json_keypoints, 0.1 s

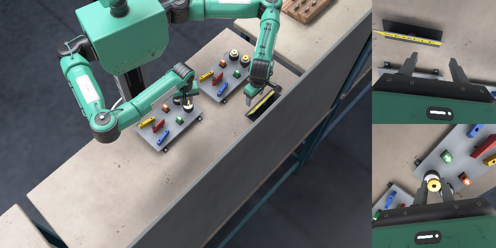R 398 101 993, 1 -1 -100, -30 -95 1, 28. L 537 363 1006, 0 0 -100, 28 -96 0, 70. Camera 1210 -255 2420, -44 19 -88, 48 87 -6
{"right": {"points": [396.6, 102.1, 1112.7, 405.5, 123.7, 992.6, 391.2, 78.1, 992.8]}, "left": {"points": [537.9, 363.3, 1125.6, 549.9, 320.0, 1005.6, 524.9, 406.4, 1005.7]}}

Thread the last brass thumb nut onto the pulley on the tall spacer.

{"right": {"points": [388.2, 111.5, 1108.8, 394.5, 132.2, 988.8, 384.5, 90.5, 988.8]}, "left": {"points": [537.7, 362.0, 1126.0, 549.7, 319.0, 1005.9, 525.0, 405.4, 1006.1]}}
